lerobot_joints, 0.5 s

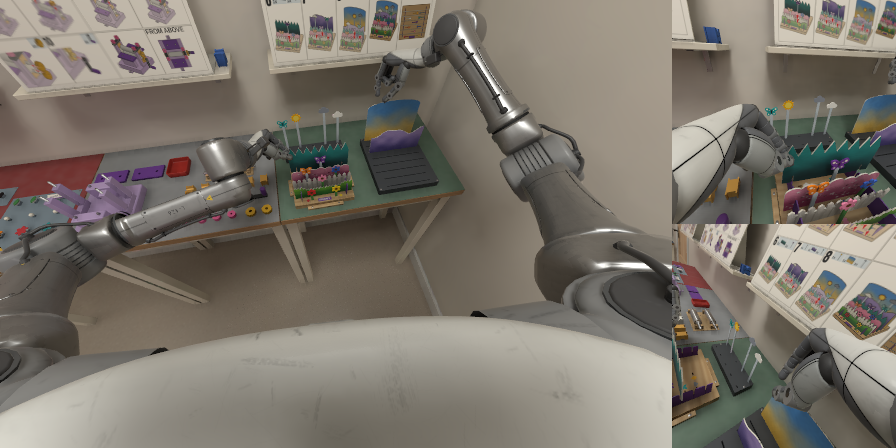R joints 53 42 -24 81 77 -68 -7, 785 -220 230, 2 30 -95, 76 62 21, 4, tips 16 36 134, 17 65 135, 7 47 80, -11 43 71. L joints 40 48 -58 118 13 -54 106, 652 81 140, 20 -59 -78, -98 -19 -11, 0, tips 18 -47 134, 18 -58 135, 7 -49 68, -11 -46 60. Torso joints 758. Base. Camera 123 -8 620, 50 -5 -86, -11 -99 0
{"right_j1.pos": 52.8, "right_j2.pos": 41.9, "right_j3.pos": -23.7, "right_j4.pos": 81.1, "right_j5.pos": 77.5, "right_j6.pos": -68.0, "right_j7.pos": -6.7, "right_grip.pos": 3, "right_thumb_x.pos": 16.2, "right_thumb_y.pos": 36.1, "right_thumb_z.pos": 134.0, "right_index_x.pos": 16.8, "right_index_y.pos": 65.0, "right_index_z.pos": 135.1, "right_middle_x.pos": 7.1, "right_middle_y.pos": 46.9, "right_middle_z.pos": 79.6, "right_ring_x.pos": -10.6, "right_ring_y.pos": 43.3, "right_ring_z.pos": 71.2, "left_j1.pos": 39.7, "left_j2.pos": 47.9, "left_j3.pos": -58.2, "left_j4.pos": 117.6, "left_j5.pos": 13.5, "left_j6.pos": -54.4, "left_j7.pos": 105.9, "left_grip.pos": 0, "left_thumb_x.pos": 18.0, "left_thumb_y.pos": -47.2, "left_thumb_z.pos": 133.6, "left_index_x.pos": 17.9, "left_index_y.pos": -58.2, "left_index_z.pos": 135.1, "left_middle_x.pos": 6.9, "left_middle_y.pos": -48.6, "left_middle_z.pos": 67.6, "left_ring_x.pos": -10.7, "left_ring_y.pos": -46.1, "left_ring_z.pos": 60.5, "t1.pos": 757.9, "forward.pos": 0.0, "left.pos": 0.0, "turn_left.pos": 0.0}

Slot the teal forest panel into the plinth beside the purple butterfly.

{"right_j1.pos": 52.8, "right_j2.pos": 41.9, "right_j3.pos": -23.7, "right_j4.pos": 81.1, "right_j5.pos": 77.5, "right_j6.pos": -68.0, "right_j7.pos": -6.8, "right_grip.pos": 3, "right_thumb_x.pos": 16.6, "right_thumb_y.pos": 36.4, "right_thumb_z.pos": 133.5, "right_index_x.pos": 16.5, "right_index_y.pos": 64.9, "right_index_z.pos": 135.0, "right_middle_x.pos": 7.1, "right_middle_y.pos": 46.8, "right_middle_z.pos": 79.7, "right_ring_x.pos": -10.7, "right_ring_y.pos": 43.8, "right_ring_z.pos": 70.6, "left_j1.pos": 37.6, "left_j2.pos": 46.9, "left_j3.pos": -58.1, "left_j4.pos": 116.2, "left_j5.pos": 10.4, "left_j6.pos": -52.6, "left_j7.pos": 105.8, "left_grip.pos": 0, "left_thumb_x.pos": 22.0, "left_thumb_y.pos": -86.2, "left_thumb_z.pos": 110.5, "left_index_x.pos": 26.9, "left_index_y.pos": -16.1, "left_index_z.pos": 107.1, "left_middle_x.pos": 6.8, "left_middle_y.pos": -48.6, "left_middle_z.pos": 67.4, "left_ring_x.pos": -10.6, "left_ring_y.pos": -45.6, "left_ring_z.pos": 60.4, "t1.pos": 757.9, "forward.pos": 0.0, "left.pos": 0.0, "turn_left.pos": 0.0}
